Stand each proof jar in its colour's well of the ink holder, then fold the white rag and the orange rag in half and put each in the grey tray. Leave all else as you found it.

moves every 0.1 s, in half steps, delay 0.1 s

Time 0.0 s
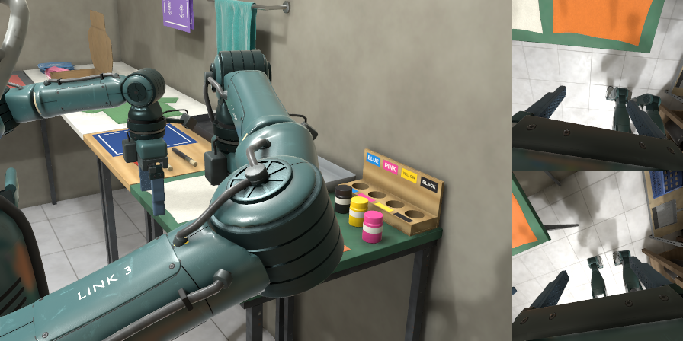C521 R497589416500600499537499407110e506545342 L453607490500600500537500407110e379566500

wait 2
B501503501
B503506501
B505509502
B507511502
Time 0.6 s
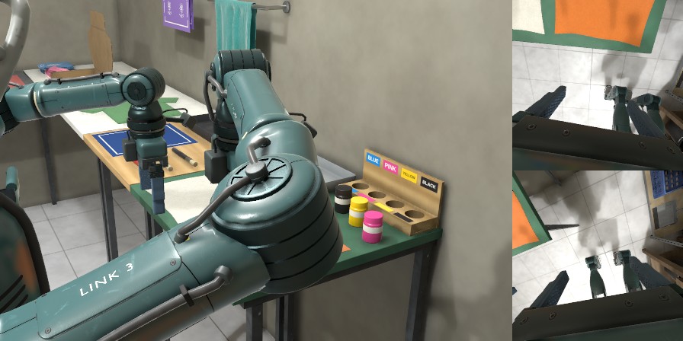C521 R497589419501600499537499407110e506545344 L453607493500600500537500407110e379566502

B508514503
B509517503
B510520504
B512521504
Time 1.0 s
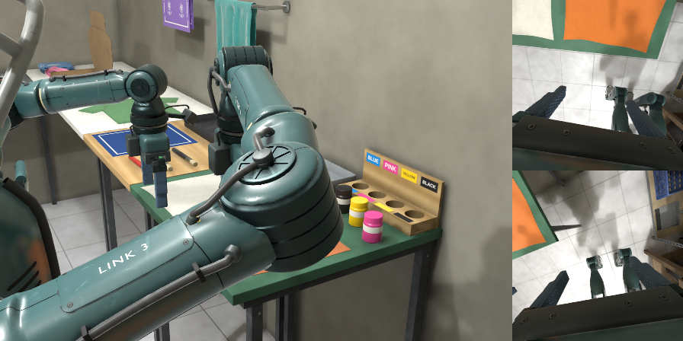C521 R497589427501600499538499408110e508545353 L453607501500600500538500407110e379566509

B514524505
B514526505
B515529505
B516530506
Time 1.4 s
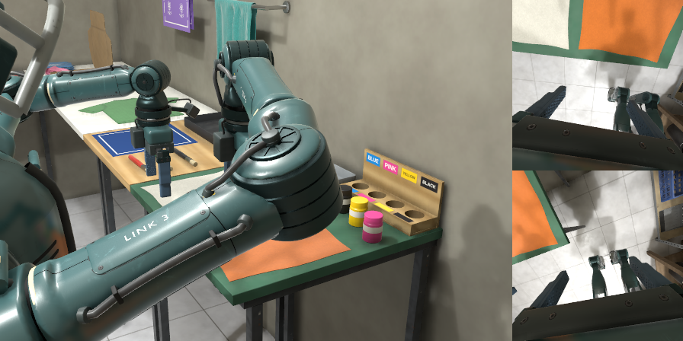C521 R498589443501600499540499408110e509545367 L452607516501600500539500408110e378566521

B518532507
B519534507
B520536507
B520537507
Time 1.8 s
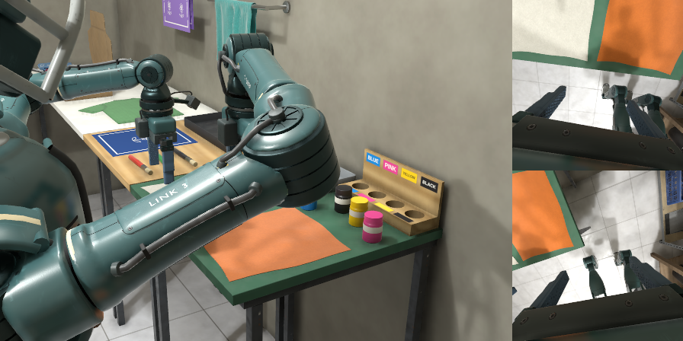C521 R499589459501600499541499409110e511545385 L451607531500600500541500409110e377566537

B520538507
B521539508
B522539508
B522540508
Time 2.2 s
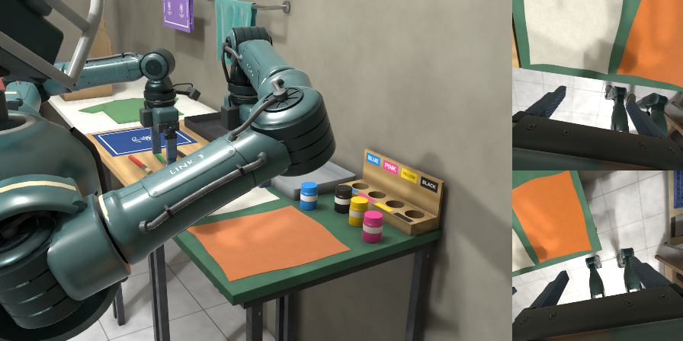C521 R499589480501600499543499410110e513545406 L450607551501600500543500410110e375566555

B522541508
B522542508
B523541508
B523541508
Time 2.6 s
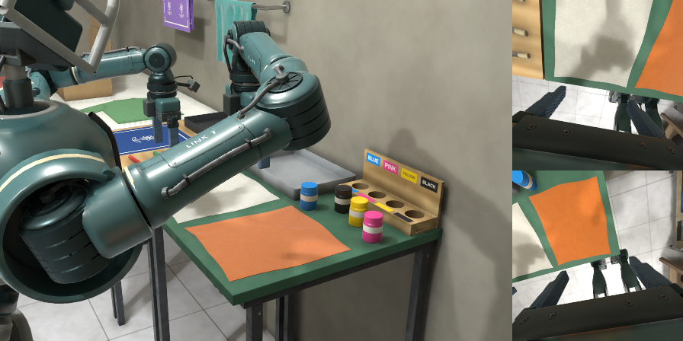C521 R498589502501600499546499411110e514545429 L448607571501600500545500411110e373566574

B522541508
B521540508
B521539508
B521538508
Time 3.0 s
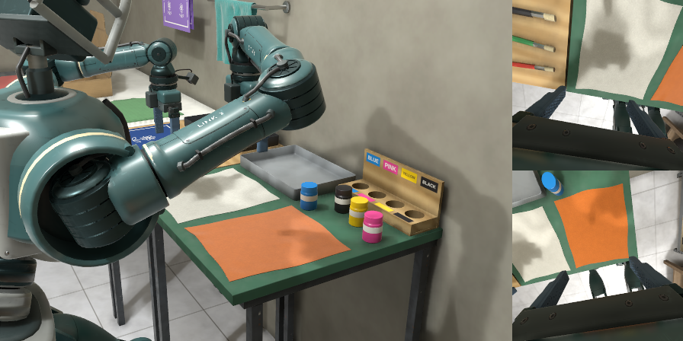C521 R497589525501600499548499412110e515545450 L445607594500600500548500412110e370566592

B521537507
B520536507
B518534507
B517533506
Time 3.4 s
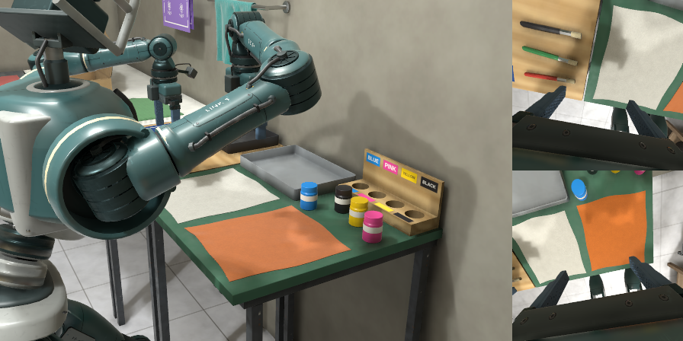C521 R496589542501600499549499413110e515545470 L442607610500600500549500413110e368566609

B517531506
B516529506
B515526505
B513524504
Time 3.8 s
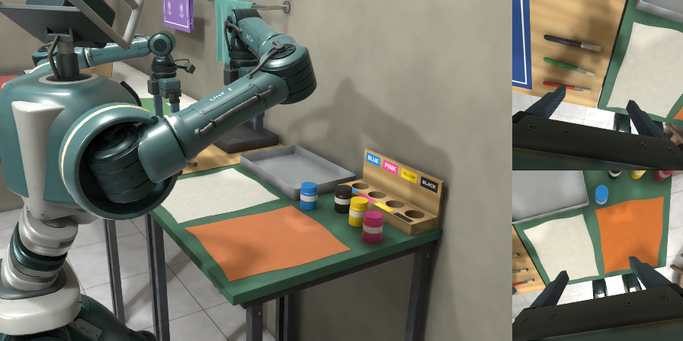C521 R495589558501600499551499414110e515545486 L440607624500600500551500414110e365566622

B512522504
B510520504
B509517504
B508514503
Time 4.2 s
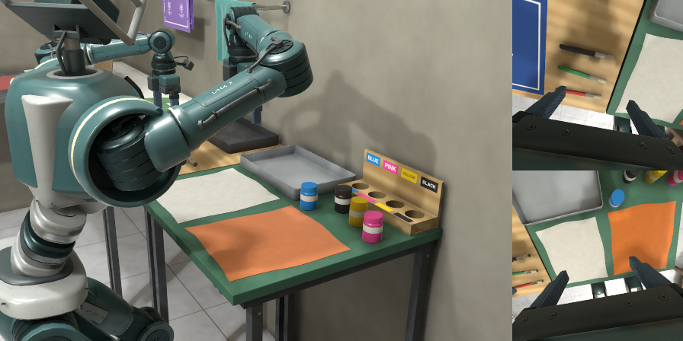C521 R493589569501600499552499415110e515545497 L438607634500600500552500414110e363566631

B507511502
B505509502
B503506501
B502503501
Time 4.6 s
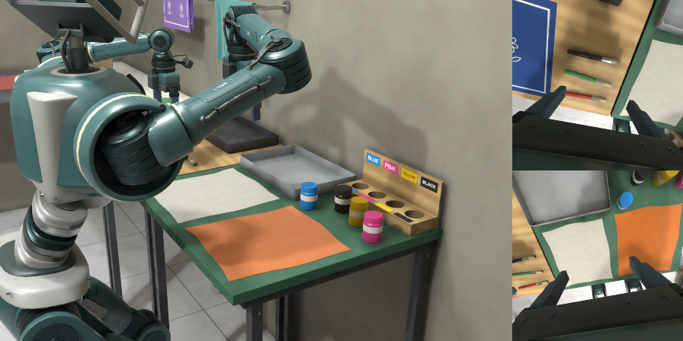C521 R493589574501600499552499415110e515545502 L437607639500600500552500415110e363566636

hold
hold
hold
hold
hold
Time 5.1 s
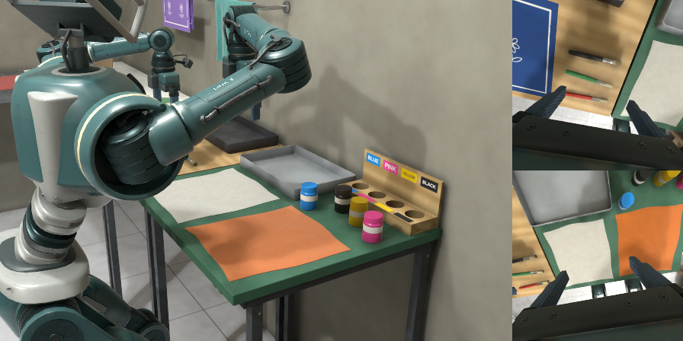C521 R493589574501600499552499415110e515545502 L437607639500600500552500415110e363566636

R509504495500500498460
R521510491503500496460
R541520481505500495460
R558528473505500491464
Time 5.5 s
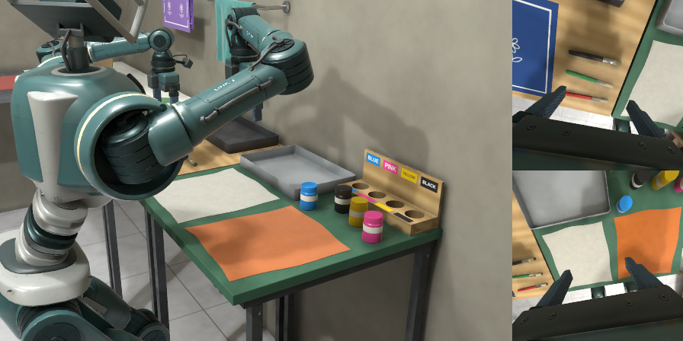C521 R497591572503600501553499415087e517547499 L437607639500600500552500415110e363566636

R577536464508502487500
R586542461508502487500
R592544458508500485500
R592542458508500485500
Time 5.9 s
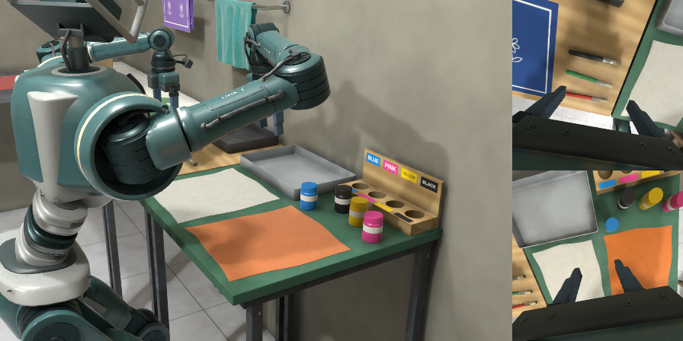C521 R515599564512599507552499415060e524551486 L437607639500600500552500415110e363566636

R592544458510502485500
R590544457510502485500
R590544457508500485500e512524437
R592542458508500485500e508522439
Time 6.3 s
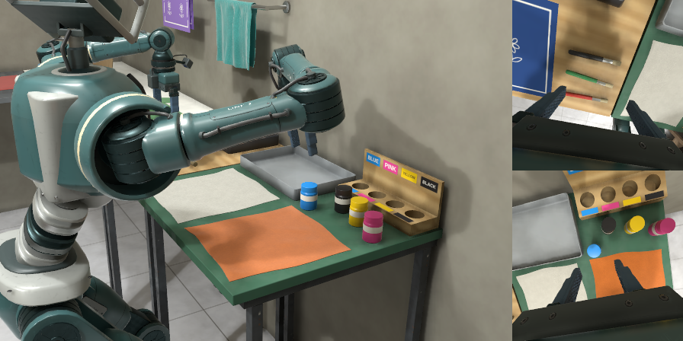C521 R535608555523596513552500414060e528557472 L437607639501600500552500415110e363566636

R592542458508502485500e506526442
R588540459508502485500e503526446
R582536462508502487500
R569530469508500489500
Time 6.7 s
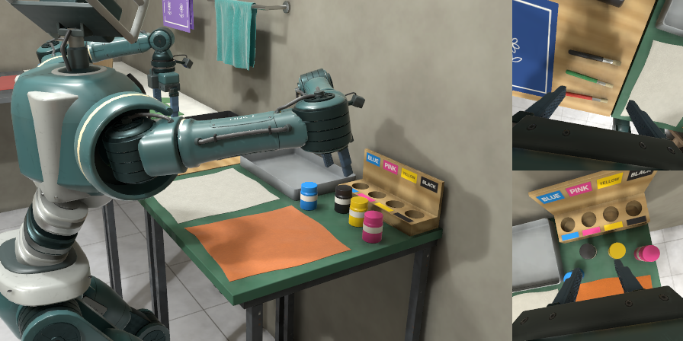C521 R553617547532593519551500414060e529563461 L437607639500600500552500415110e363566636

R547522478505500491500
R530514486
R513508494
R504506499
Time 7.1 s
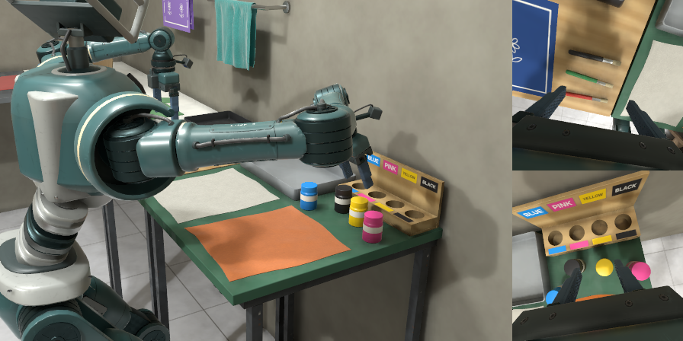C521 R561620544536591521551500414060e528565457 L437607639500600500552500415110e363566636

R500506500
hold
hold
hold
R500508498
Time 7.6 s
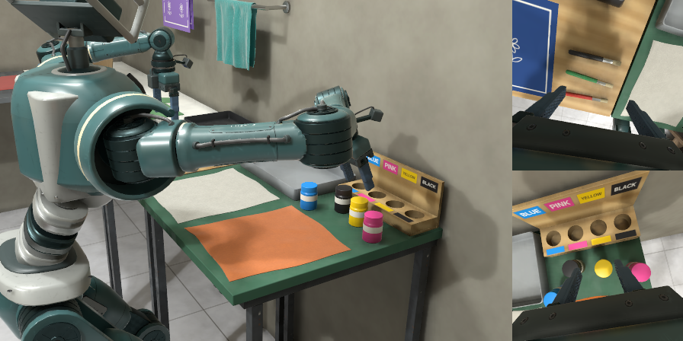C521 R561621544536591521551500414060e529566457 L437607639500600500552500415110e363566636

R499520496
R499536496
R501544496
R501550496
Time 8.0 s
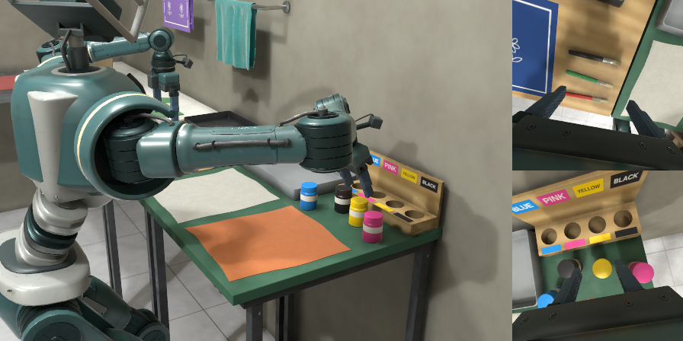C521 R561628543536591521551500414060e529568457 L437607639500600500552500415110e363566636

R500546498
R500536498
R500522500502500498474
R500512500
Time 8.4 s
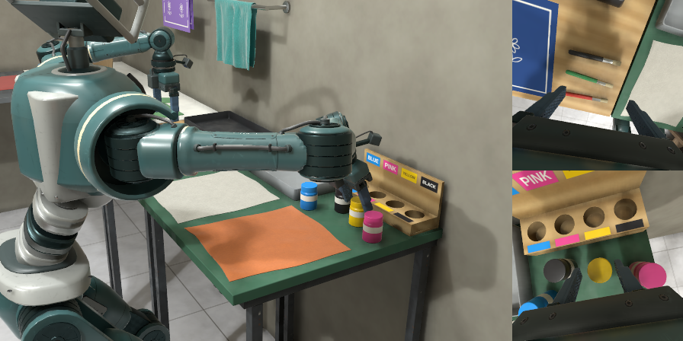C521 R561636543536591522551500414054e529572457 L437607639500600500552500415110e363566636

R500504500500500500500
hold
hold
hold
R498492502
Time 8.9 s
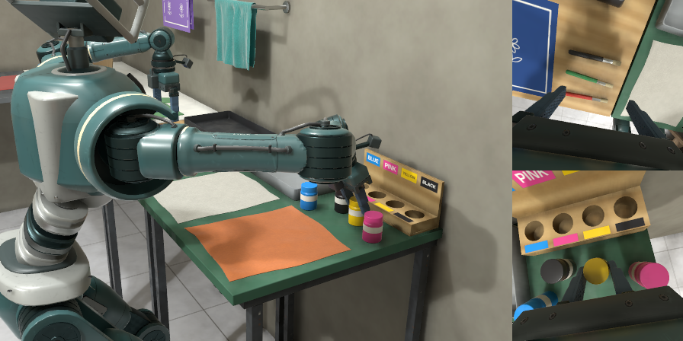C521 R561636542536591522551500414040e529572457 L437607639500600500552500415110e363566636

R500482502500500500490
R506466503
R514458504
R528454514
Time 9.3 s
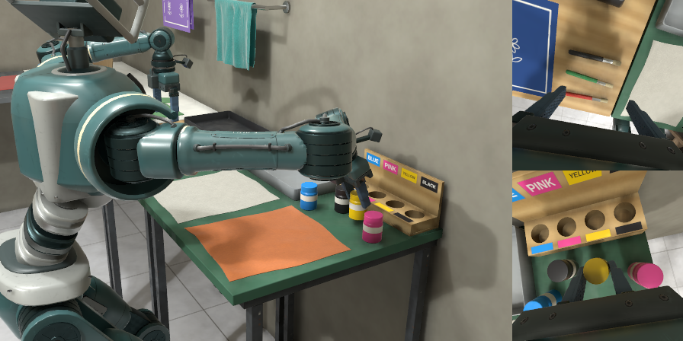C521 R563629543536591522551500414040e529570457 L437607639500600500552500415110e363566636

R546458522
R563472530
R574486534
R570494533
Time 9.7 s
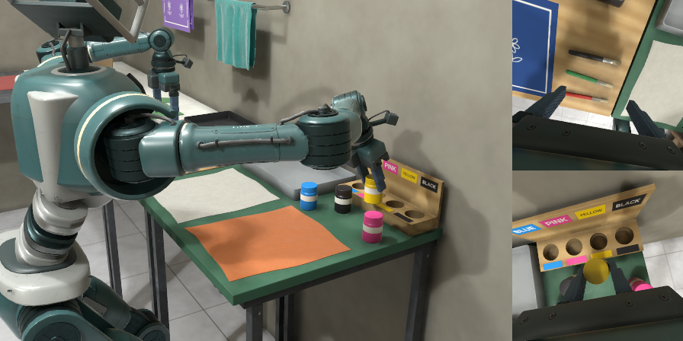C521 R574624549536591521551500414040e529568466 L437607639500600500552500415110e363566636

R559496528
R544498520
R526500514
R511502508
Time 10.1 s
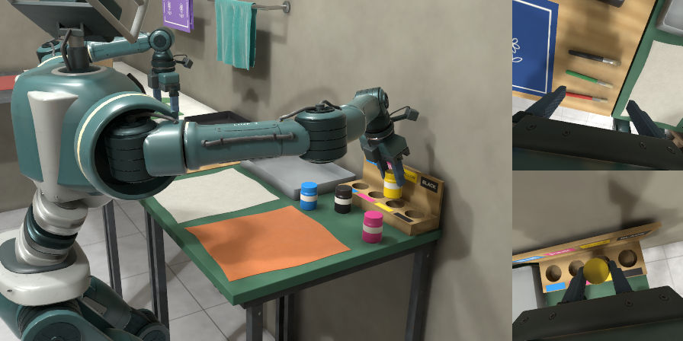C521 R584623554536591521551500414040e529570475 L437607639500600500552500415110e363566636

R504504503
hold
R500504498
hold
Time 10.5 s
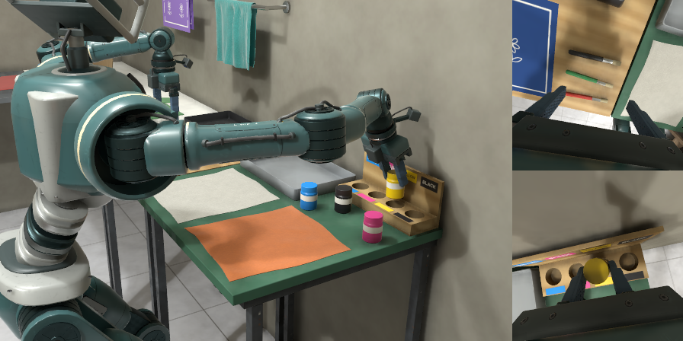C521 R584624554537590522551500414040e529570475 L437607639500600500552500415110e363566636

hold
hold
R500502500502500502500
R502506498504500503500
R505512495506500503500
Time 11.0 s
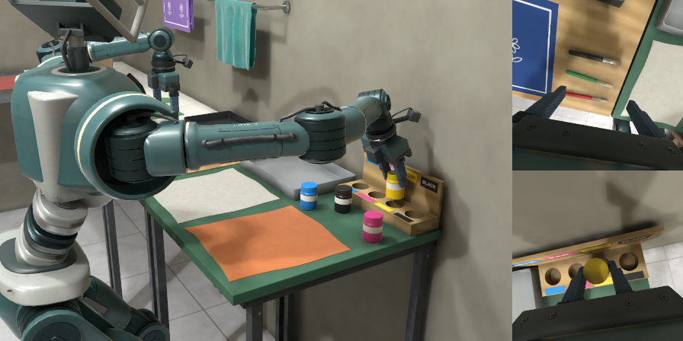C521 R584625554536591523551501414040e529571475 L437607639500600500552500415110e363566636

R505518495506500503500
R503524496506500503500
R500528498
R500532500
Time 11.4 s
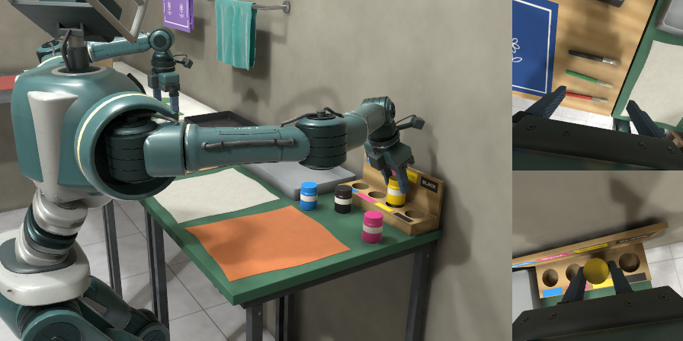C521 R585629553534590526551505414040e529574473 L437607639500600500552500415110e363566636

R500532500
R500526500
R500516500
hold
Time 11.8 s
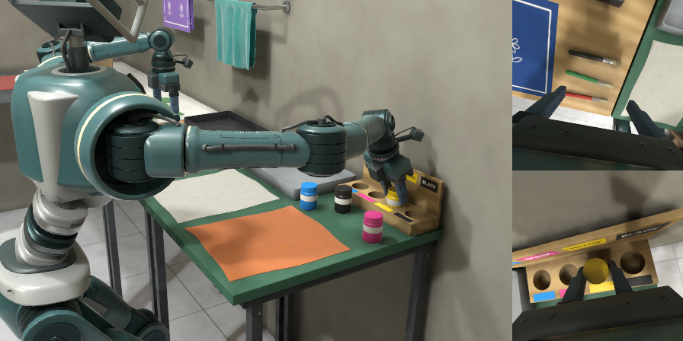C521 R585635553534590526551505414040e529576473 L437607639500600500552500415110e363566636

hold
hold
R500504500500500502510
R500500500500500502509
hold
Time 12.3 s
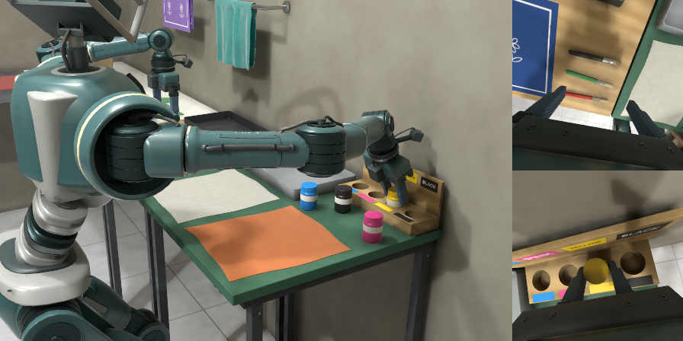C521 R585635553534590526551505414046e529576474 L437607639500600500552500415110e363566636

R498494500
R496490497
R495480495
R485464492
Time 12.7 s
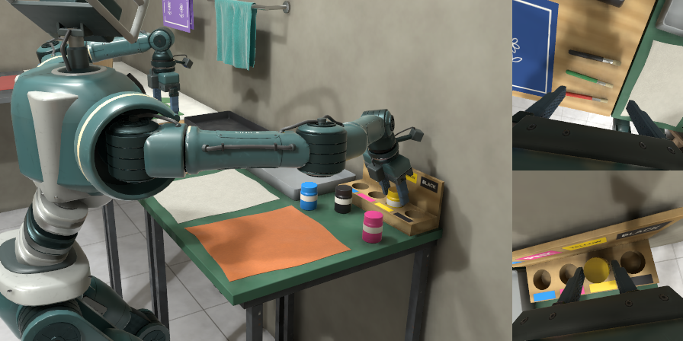C521 R584633553534591526551505414049e529575473 L437607639500600500552500415110e363566636

R475452489500500500511e500468472
R459452491e500464472
R442458498498500500500
R424474512496500499500
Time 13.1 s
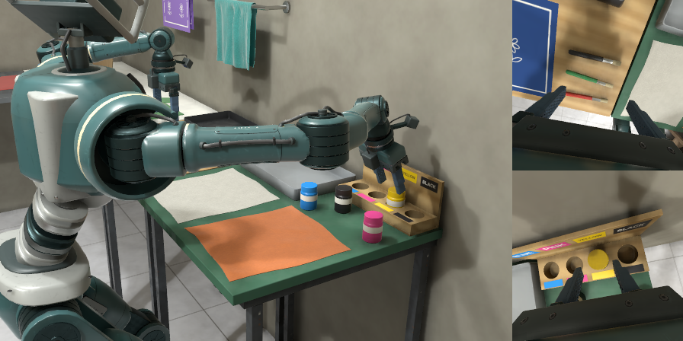C521 R578624551534590526551505414060e529568467 L437607639500600500552500415110e363566636

R412488527496500497500
R410502537496500497500
R421508536494500497500
R442506529
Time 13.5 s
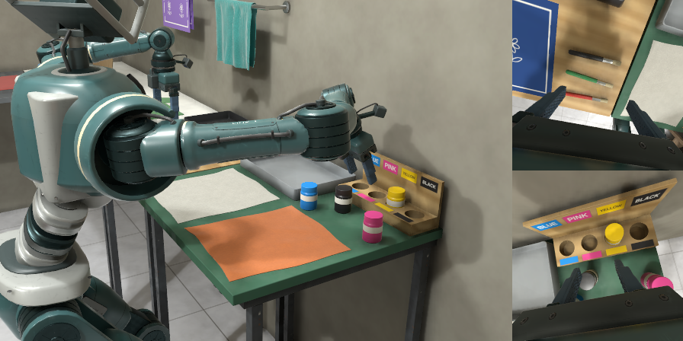C521 R560622556536590523551502414060e529566470 L437607639500600500552500415110e363566636

R463504519498500500500
R483504508
R496506501
R500506500
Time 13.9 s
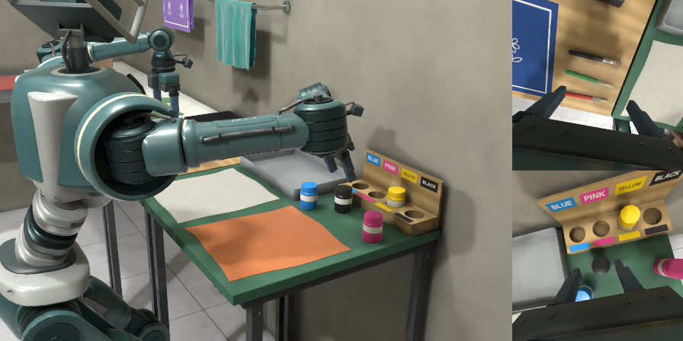C521 R553623560537591522551500414060e529565472 L437607639500600500552500415110e363566636

hold
hold
hold
R502508500
R504516503
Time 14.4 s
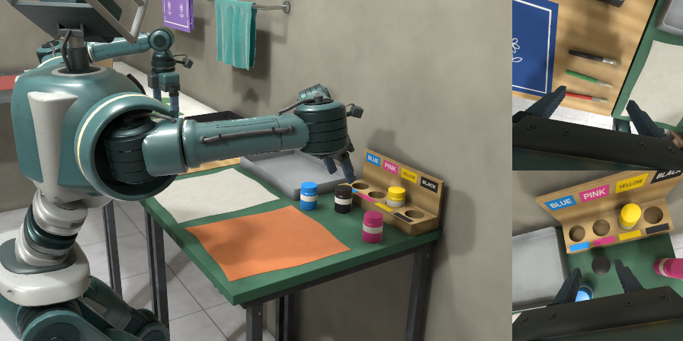C521 R553624560537591522551500414060e529566472 L437607639500600500552500415110e363566636

R506528503
R506536503
R504542503
R502540502
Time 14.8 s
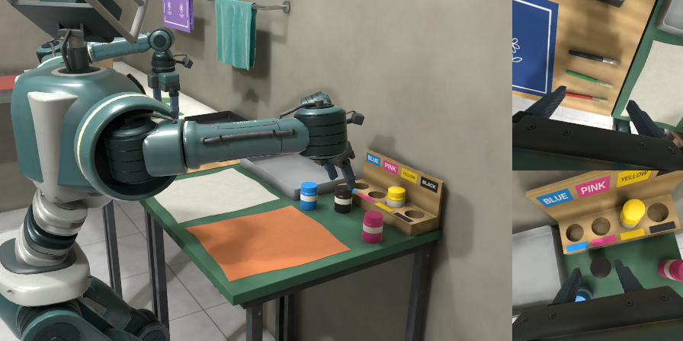C521 R554630560536591522551500414060e529569473 L437607639500600500552500415110e363566636

R502530500
R502518500500500500474
R500510500
R498506500
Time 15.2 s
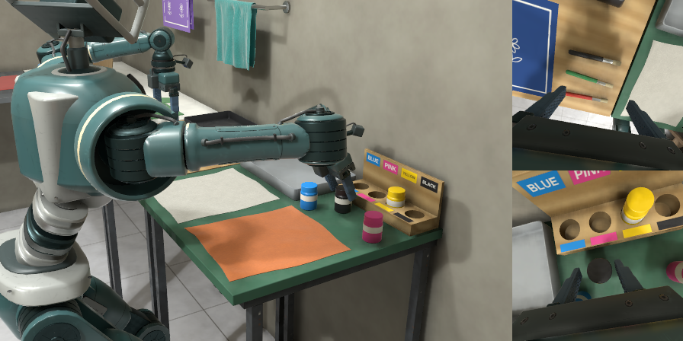C521 R554636560536591522551500414047e529572474 L437607639500600500552500415110e363566636

hold
hold
hold
R500492500
R500480500500500500490
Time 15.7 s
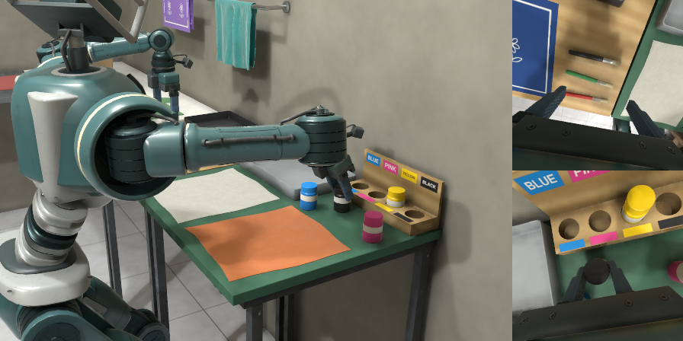C521 R554636560537591522551500414040e529572474 L437607639500600500552500415110e363566636

R500454502500500500500
R500438500
R509426495
R517426490
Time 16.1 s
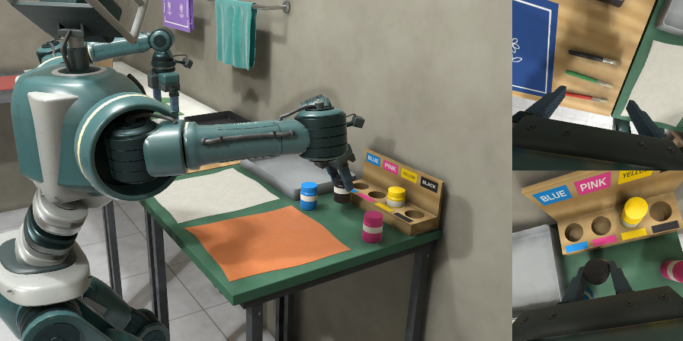C521 R554626560536591521551500414040e529566473 L437607639500600500552500415110e363566636

R535438480
R552458471
R574478459
R587490453
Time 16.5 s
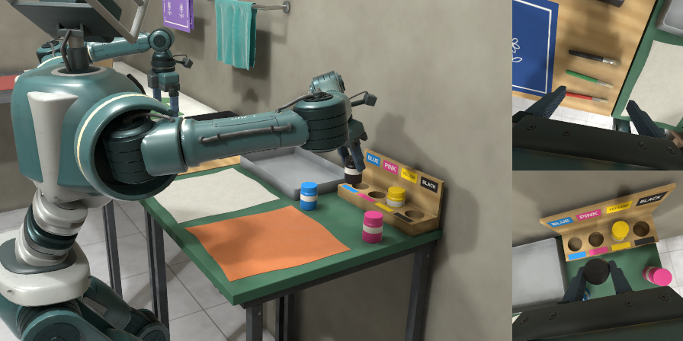C521 R566614555536591521551500414040e529563469 L437607639500600500552500415110e363566636

R593500450
R591502449
R583510454
R570520461
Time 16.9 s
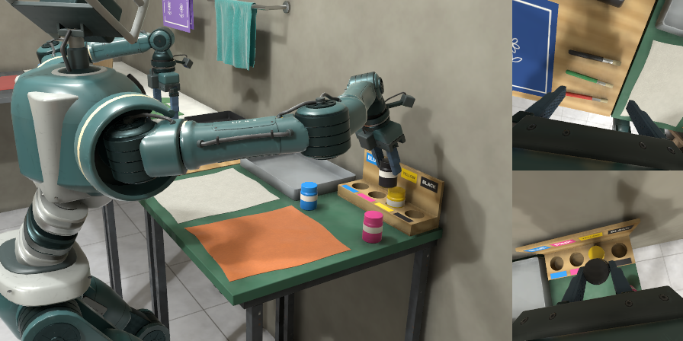C521 R583614545536591521551500414040e529566466 L437607639500600500552500415110e363566636

R550530472
R531534482
R515530492
R504524499
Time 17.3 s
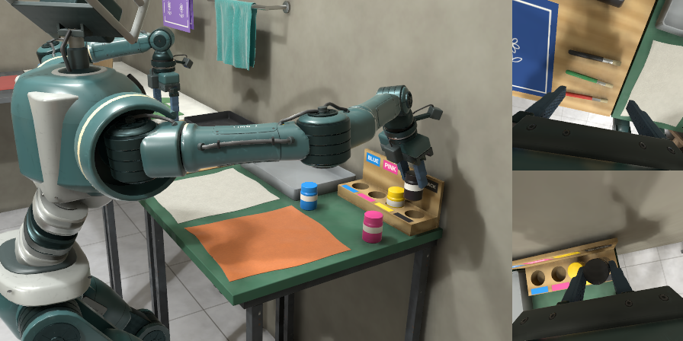C521 R592621540536591521551500414040e529570466 L437607639500600500552500415110e363566636

R500516502
R500510502
R500506500
hold
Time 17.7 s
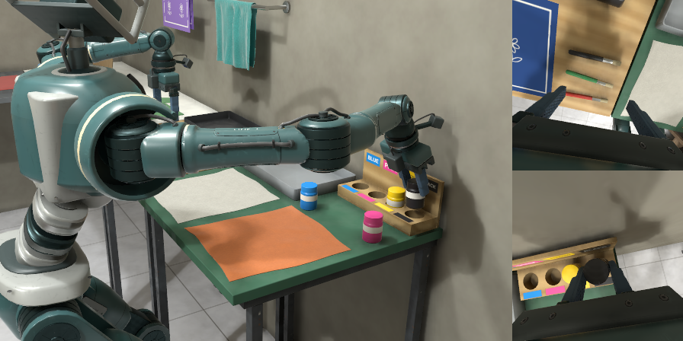C521 R593624540536591521551500414040e530571466 L437607639500600500552500415110e363566636

hold
hold
R500502500502500500500
R502506498504500503500
R503512496506500503500
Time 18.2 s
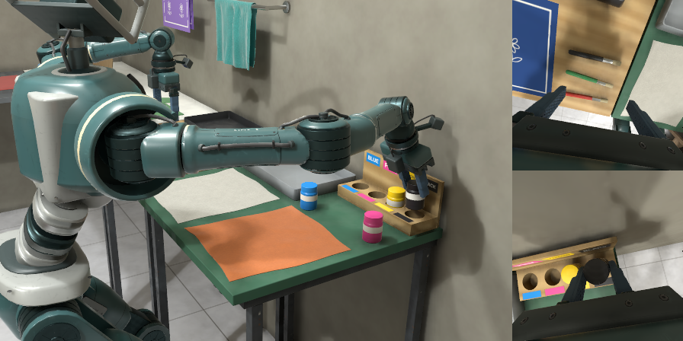C521 R593625540536591523551501414040e530572466 L437607639500600500552500415110e363566636

R503518496506500503500
R503526496504500503500
R502530498
R502532498
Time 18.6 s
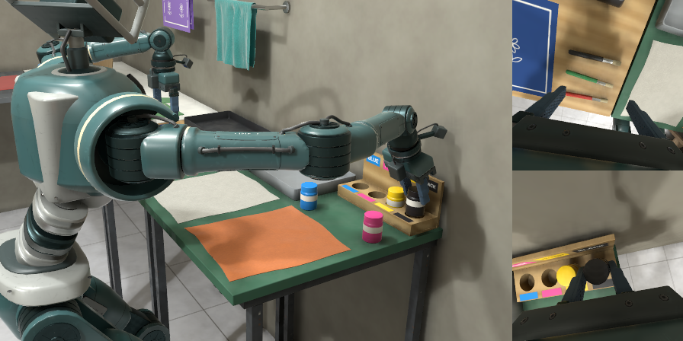C521 R593630540534591525551505414040e530574465 L437607639500600500552500415110e363566636

R500530500
R500524500
R500514500
R500506500
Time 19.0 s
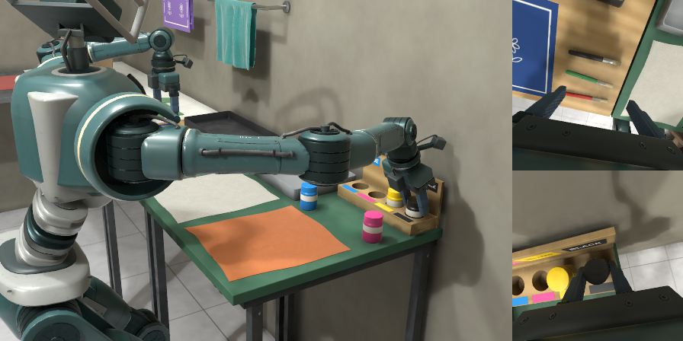C521 R593635540534590525551505414040e530576465 L437607639501600500552500415110e363566636

hold
hold
R498504500500500502510
R498500500502500502509
hold
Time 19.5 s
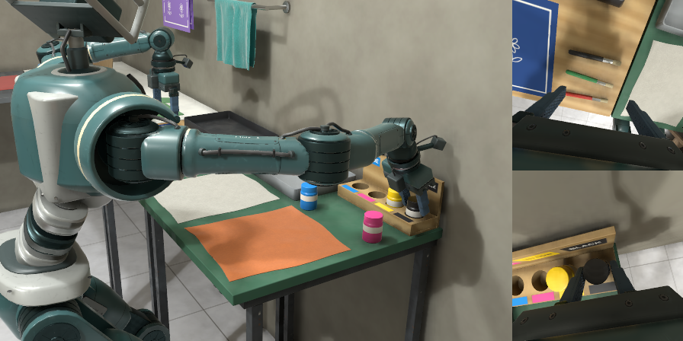C521 R593635540533591526551506414049e530577465 L437607639500600500552500415110e363566636

R500494500500500500500
R498490498
R494482497e499482490
R485468492
